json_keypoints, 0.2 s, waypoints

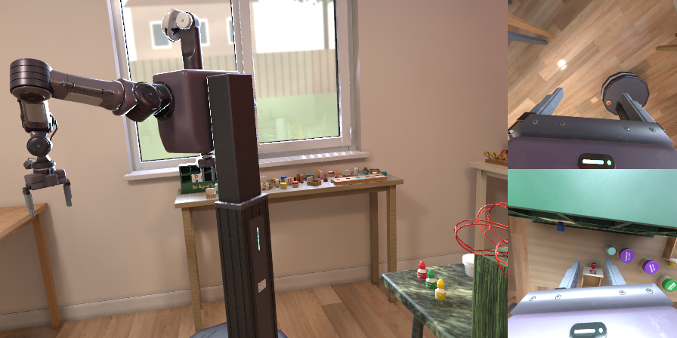R 503 -491 90, 11 -8 -99, -57 -82 0, 46. L 372 411 188, 0 0 -100, 0 -100 0, 110. Base. Camera -892 980 481, 58 -79 -17, -81 -58 -7
{"right": {"points": [489.4, -482.3, 209.1, 521.5, -464.3, 90.2, 483.9, -518.7, 90.1]}, "left": {"points": [372.1, 411.4, 308.4, 371.8, 346.1, 188.6, 371.8, 476.1, 188.2]}, "base": [0.0, 0.0, 0.000]}

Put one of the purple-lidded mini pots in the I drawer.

{"right": {"points": [438.3, -520.9, 197.7, 473.3, -499.6, 80.2, 448.4, -560.9, 80.3]}, "left": {"points": [371.7, 410.3, 309.2, 371.6, 345.2, 189.3, 371.6, 475.2, 189.2]}, "base": [-0.1, -0.1, 0.000]}
